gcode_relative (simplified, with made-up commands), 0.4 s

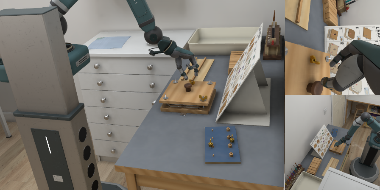R 225 -513 109, -27 -33 -90, 74 -67 3, 20, tips 15 22 124, 15 71 126, 7 44 74. Base. Camera -1111 -848 711, 83 35 -44, 33 -93 -12

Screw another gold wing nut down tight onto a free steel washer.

G91 G1 X-43.7 Y4.5 Z0.7 A4.4 B-5.8 C-12.7 S20.7
